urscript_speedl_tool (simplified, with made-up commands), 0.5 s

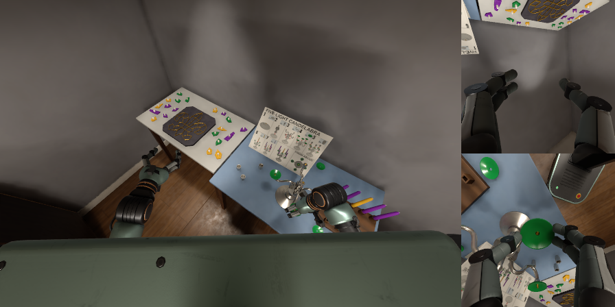R 287 699 156, -5 100 6, -92 -3 -38, 48, tips 0 -35 145, 12 30 146, -12 29 146. L -252 506 325, 6 25 97, -98 -17 10, 68, tips 0 43 146, 12 -41 147, -12 -42 147. Base. Camera 1683, 0 84 54, 100 0 0

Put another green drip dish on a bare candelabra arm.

right: speedl(in_tool([-0.001, 0.000, 0.008, 0.00, 0.00, 0.00]), a=5)
right: rq_move(189)
right: set_thumb([0.000, 0.000, 0.000])
right: set_index([0.000, 0.000, 0.000])
right: set_middle([0.000, 0.000, 0.000])
left: speedl(in_tool([0.000, 0.000, 0.000, 0.00, 0.00, 0.00]), a=5)
left: rq_move(118)
left: set_thumb([0.000, 0.000, 0.000])
left: set_index([0.000, 0.000, 0.000])
left: set_middle([0.000, 0.000, 0.000])
set_base([0.000, 0.000, 0.000])
